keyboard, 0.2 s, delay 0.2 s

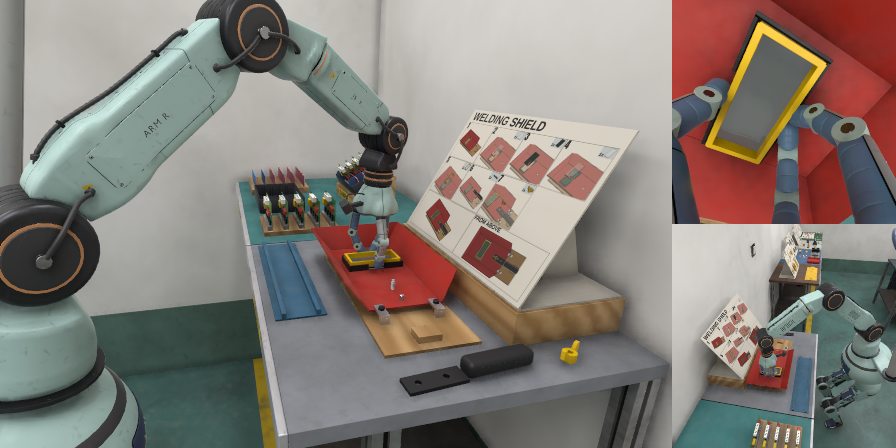R 77 353 875, -7 100 1, -25 -3 97, 35, tips 0 -55 148, 9 7 148, -5 7 146. Base. Camera 390, 0 32 95, 100 -1 0

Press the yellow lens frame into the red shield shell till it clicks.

> d1 r3 s1 x15
